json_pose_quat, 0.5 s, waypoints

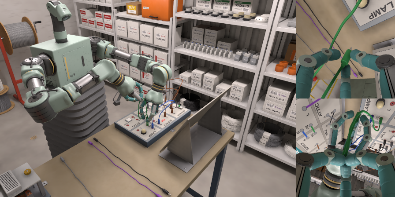R 546 -49 307, 38 52 -76, -81 59 0, 0, tips 0 -9 134, 7 4 133, -6 4 134. L 565 -23 186, -14 -40 -90, 29 86 -43, 20, tips 0 18 147, 16 -9 147, -16 -9 147. Base. Camera 1012 -833 841, -41 76 -50, 88 47 -1
{"right": {"position": [0.546, -0.049, 0.307], "rotation": [0.308, -0.425, 0.837, 0.155], "gripper": 0.000, "thumb": [0.000, -0.009, 0.134], "index": [0.007, 0.004, 0.133], "middle": [-0.006, 0.004, 0.134]}, "left": {"position": [0.565, -0.023, 0.186], "rotation": [0.039, -0.161, -0.963, 0.215], "gripper": 0.020, "thumb": [0.000, 0.018, 0.147], "index": [0.016, -0.009, 0.147], "middle": [-0.016, -0.009, 0.147]}, "base": [0.000, 0.000, 0.000]}

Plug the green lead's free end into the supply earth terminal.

{"right": {"position": [0.546, -0.050, 0.307], "thumb": [0.000, -0.002, 0.129], "index": [-0.001, -0.001, 0.127], "middle": [0.004, -0.002, 0.127]}, "left": {"position": [0.563, -0.024, 0.185], "gripper": 0.000, "thumb": [0.000, 0.008, 0.147], "index": [0.008, -0.005, 0.147], "middle": [-0.008, -0.004, 0.147]}}
